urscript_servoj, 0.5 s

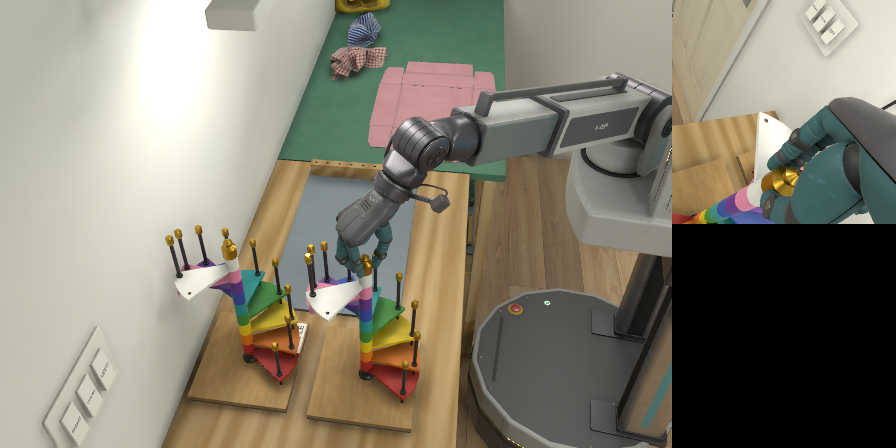R joints -54 108 188 -7 -71 12, 495 604 1148, -1 1 -100, 74 67 0, 17, tips 15 29 122, 24 60 122, 7 63 123, -8 28 67, -16 31 58. Torso joints 648. Base. Camera 290 1380 1966, 23 -71 -67, -96 -27 -4
servoj([-0.9393, 1.8780, 0.188, -0.1180, -1.2451, 0.2123])
rq_move(208)
set_thumb([0.015, 0.029, 0.122])
set_index([0.024, 0.060, 0.122])
set_middle([0.007, 0.063, 0.123])
set_ring([-0.008, 0.028, 0.067])
set_little([-0.016, 0.031, 0.058])
set_torso([0.648])
set_base([0.000, 0.000, 0.0000])

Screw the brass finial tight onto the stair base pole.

servoj([-1.0679, 1.8533, 0.246, -0.6187, -1.6388, 1.1995])
rq_move(248)
set_thumb([0.017, 0.039, 0.118])
set_index([0.023, 0.055, 0.121])
set_middle([0.006, 0.053, 0.119])
set_ring([-0.008, 0.029, 0.063])
set_little([-0.016, 0.031, 0.057])
set_base([0.000, 0.000, 0.0002])
